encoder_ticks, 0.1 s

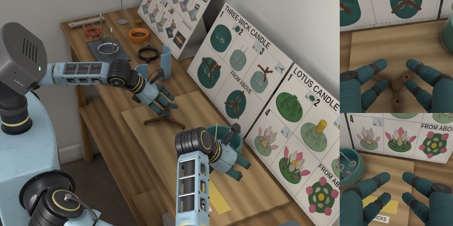R joints 60 43 -53 117 -138 84 -43, 568 -133 182, 68 14 -72, 20 -98 0, 18, tips 19 -17 131, 19 17 131, -19 17 131, -19 -17 131. L joints 18 62 -24 116 -136 57 -61, 559 294 73, 70 -13 -70, -18 -98 0, 28, tips 19 22 131, 19 -22 131, -19 -22 131, -19 22 131. Torso joints 653. Base. Camera -14 -987 1188, 32 71 -63, 91 -41 0
2729,2533,1449,3375,483,2999,1561,18,19,-17,131,19,17,131,-19,17,131,-19,-17,131,2256,2754,1772,3367,505,2696,1350,28,19,22,131,19,-22,131,-19,-22,131,-19,22,131,653,0,0,2048

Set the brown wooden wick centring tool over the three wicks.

2727,2540,1450,3376,487,2999,1558,18,19,-16,131,19,17,131,-19,17,131,-19,-17,131,2257,2753,1772,3367,505,2697,1351,28,19,22,131,19,-22,131,-19,-22,131,-19,22,131,653,0,0,2048
